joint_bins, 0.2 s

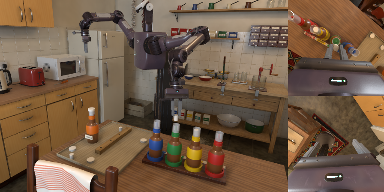R joints -26 143 29 92 -79 45 123, 487 -337 495, 0 0 -100, 0 -100 0, 110. L joints 68 135 -91 108 -54 -6 -42, 148 689 278, 11 34 -93, 96 -29 0, 21. Torso joints 846. Base. Camera 613 1502 646, -33 -90 -29, -94 33 3

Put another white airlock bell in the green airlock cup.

128 128 128 128 128 128 128 255 127 121 126 118 131 130 125 43 128 128 128 128
